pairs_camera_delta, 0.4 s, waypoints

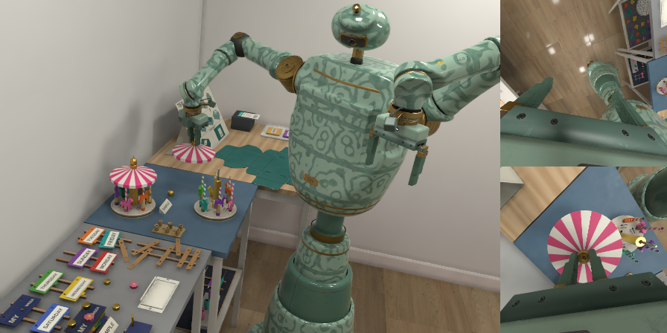R -213 -99 1857, -1 84 54, 78 35 -52, 22. L 328 7 1130, -10 90 42, -65 -38 66, 110. Base. Camera 948, 11 -90 -42

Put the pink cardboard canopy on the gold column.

R: position x=+59 y=+8 z=-64 rotation rx=-2.0 ry=+16.0 rz=+6.8 grip=-6 | L: position x=+0 y=+0 z=+0 rotation rx=+0.0 ry=-0.1 rz=+0.1 | base forward=+0 left=+0 turn_left=+0.0
